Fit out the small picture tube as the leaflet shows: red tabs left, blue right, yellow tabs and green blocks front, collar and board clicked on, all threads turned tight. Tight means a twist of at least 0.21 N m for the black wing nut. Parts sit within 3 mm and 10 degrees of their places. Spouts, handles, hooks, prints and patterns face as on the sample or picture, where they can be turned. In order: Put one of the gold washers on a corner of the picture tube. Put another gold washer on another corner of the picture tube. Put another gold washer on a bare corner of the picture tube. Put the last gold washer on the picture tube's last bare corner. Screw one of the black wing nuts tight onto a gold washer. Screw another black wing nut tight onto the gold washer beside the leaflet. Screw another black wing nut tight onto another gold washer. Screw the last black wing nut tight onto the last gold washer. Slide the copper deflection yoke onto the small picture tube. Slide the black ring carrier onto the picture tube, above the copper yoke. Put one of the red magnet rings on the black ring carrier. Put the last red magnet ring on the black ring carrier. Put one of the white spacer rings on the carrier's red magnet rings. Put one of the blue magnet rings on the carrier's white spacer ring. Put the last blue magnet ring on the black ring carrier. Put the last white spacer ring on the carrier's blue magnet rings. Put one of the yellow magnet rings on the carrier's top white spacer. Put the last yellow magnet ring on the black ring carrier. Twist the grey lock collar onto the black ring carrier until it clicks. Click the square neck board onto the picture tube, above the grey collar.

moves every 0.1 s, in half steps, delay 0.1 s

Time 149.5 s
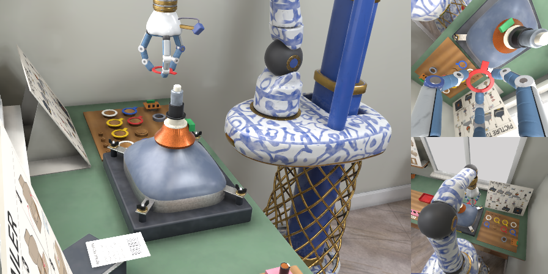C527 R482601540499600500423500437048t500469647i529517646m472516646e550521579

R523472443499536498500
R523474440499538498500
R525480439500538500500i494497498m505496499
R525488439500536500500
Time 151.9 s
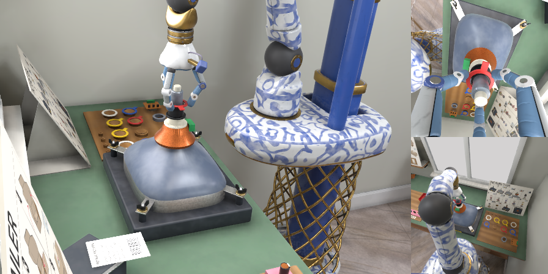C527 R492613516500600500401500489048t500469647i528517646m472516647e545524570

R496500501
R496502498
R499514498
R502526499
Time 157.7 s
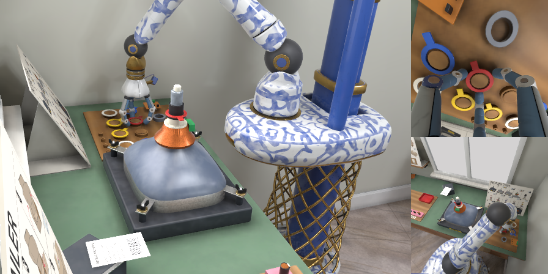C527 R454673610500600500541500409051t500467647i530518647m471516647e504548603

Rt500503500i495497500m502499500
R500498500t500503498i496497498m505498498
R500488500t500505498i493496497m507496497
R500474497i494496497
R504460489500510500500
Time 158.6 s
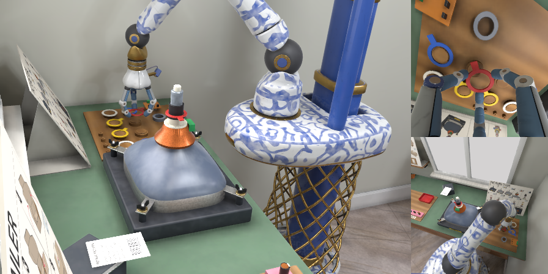C527 R456660605499600500525500403048t500469647i528516646m473516647e513539597

R518440455500538497500e542466456
R518442452502540499500
R519442451500540500500
R518442449499538498500
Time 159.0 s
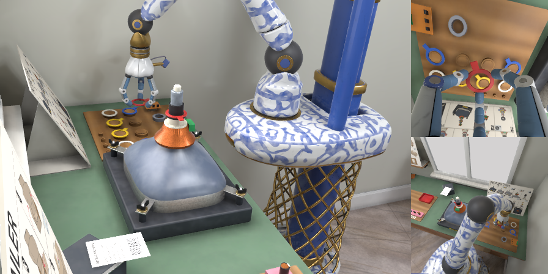C527 R460648595500600500496500400048t500469647i528516646m473516647e522532589

R521444450499538498500
R520446448500540497500
R520448448502540499500
R520448448500540500500
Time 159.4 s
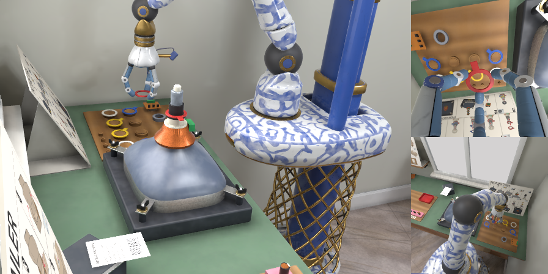C527 R464636584500600500467500406048t500469647i528516646m473516647e532527584

R521448447499538498500
R522448444499538498500
R522452444500540500500
R523452443500540500500
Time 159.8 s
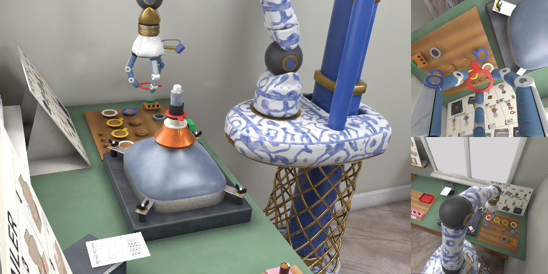C527 R469625573500600500441500419048t500469647i528516646m473516647e540524582

R523452443499540498500
R523454443499540498500
R522454441499540498500i494498498m505495498
R522454441499538498500
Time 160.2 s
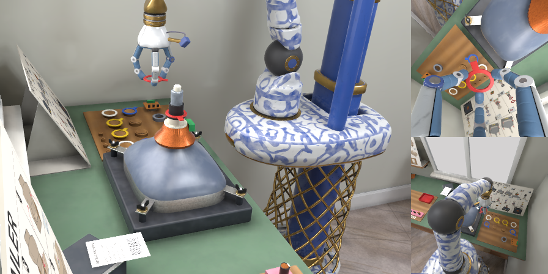C527 R474615560500600500420500440048t500469647i528516646m473516647e546522581

R523456440499538498500
R525458439500540500500
R525460439500540500500
R525462439499540498500i495496499m507497498
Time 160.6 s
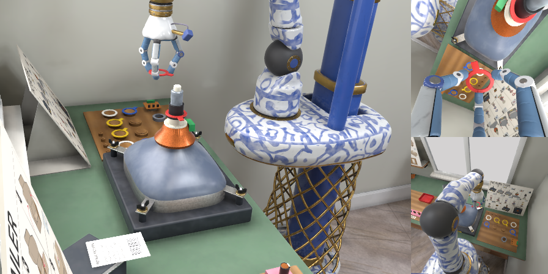C527 R479605547500600500406500465048t500469647i528517646m472515647e550522580

R524464437499540498500
R527468435500540500500
R527472432500540500500
R527476432499538498500
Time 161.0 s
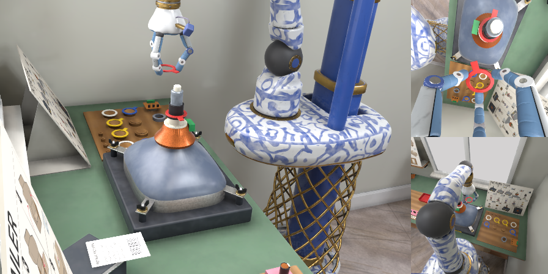C527 R485598534500600500400500495048t500469647i528517646m472515647e550522577

R527482432499538498500
R527496435500540500500
R523510443500538500500
R517522461499534498500
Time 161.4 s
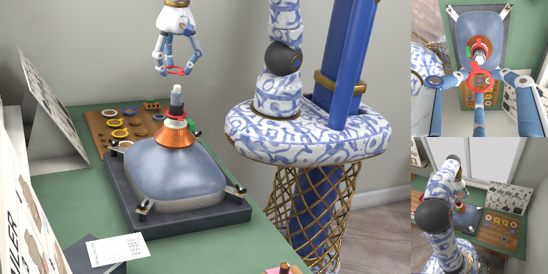C527 R490596520500600501403500523048t500469647i528517647m472516647e549523572

R509526480499526498500
R504520492500514500500
hold
R498500501498500501500
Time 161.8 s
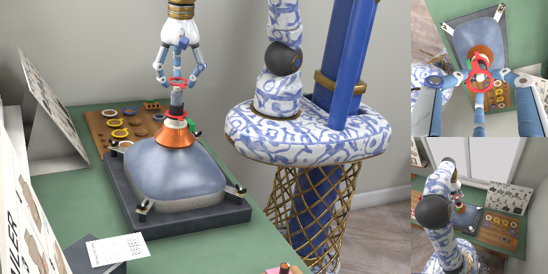C527 R492600515500600501407500538048t500469647i528517647m472516647e548523571

hold
hold
R501512502
R501528502
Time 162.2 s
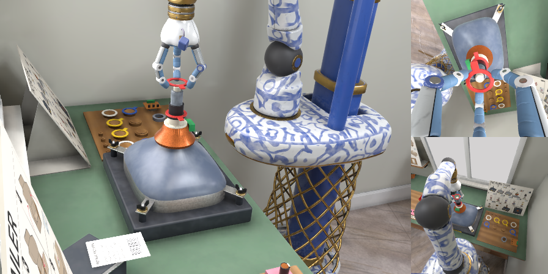C527 R492600515500600500407500538048t500469647i528517647m472516647e548523571

R500546500
R500556500
R501546502
R501530502
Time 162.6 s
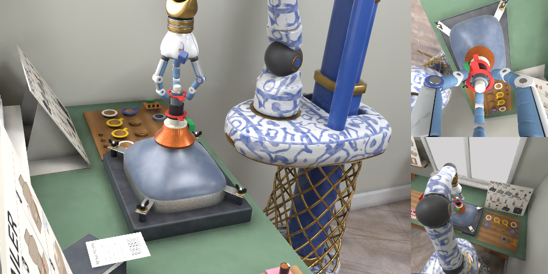C527 R492610515500600500407500538048t500469647i528517647m472516647e546524569

R500514500
R499506498
R502502499
hold
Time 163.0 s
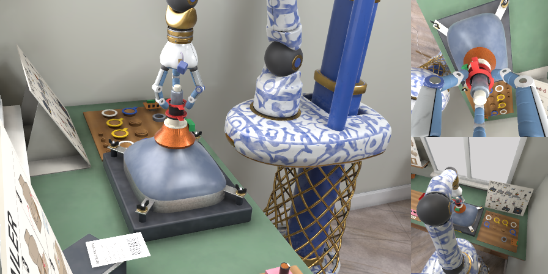C527 R492613515500600500407500538048t500469647i528517647m472516647e546524569

R503500503
R501500504
R497500503
R497502500
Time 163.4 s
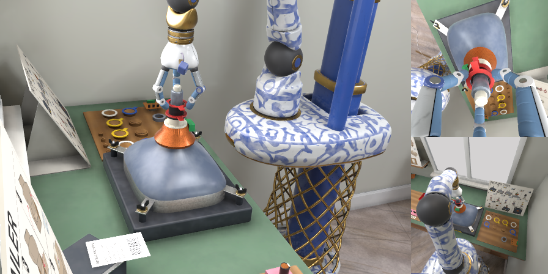C527 R492613516500600500407500538048t500469647i529517647m473516646e546524569

R497512500
R500522500
R502524499
R503522500
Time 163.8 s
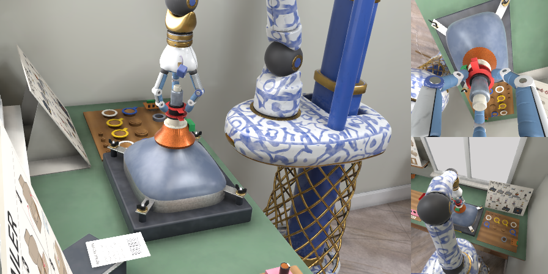C527 R492617516500600500407500538048t500469647i529517647m473516646e545525568

R501514502
R500504500
hold
hold
R500500500t500503499i497498499m503498499
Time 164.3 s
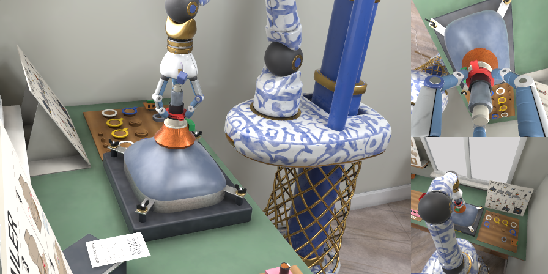C527 R492619515500600500407500538048t500469647i529517647m473516646e544525568

R500500500500498500500t500501500i500500501m501500500
Rt500499500i501501500m499500500
Rt500498500i502501500m498501500
Rt500497500m498501500
R500496500t500497500i502501500m497501500
